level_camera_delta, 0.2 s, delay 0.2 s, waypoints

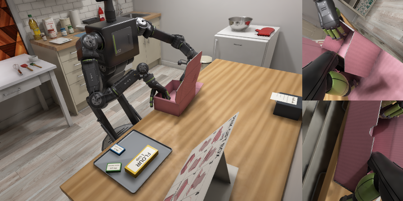R -1 645 928, -6 79 -62, 91 29 28, 56, tips 15 3 126, 22 68 126, 4 80 127, -13 82 123, -28 75 110. L 180 658 1087, 14 94 -30, 68 13 72, 0, tips 14 -42 123, 24 -54 126, 4 -53 124, -13 -52 123, -28 -53 110. Base. Camera 1519, -4 55 83, 100 7 0

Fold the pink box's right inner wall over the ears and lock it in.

R496502491500503501486t499501500i499492498m500494499r500495500l500496500 L501518504503499501500t506470485i495519491m500508496r502508496l501502499 B500500500
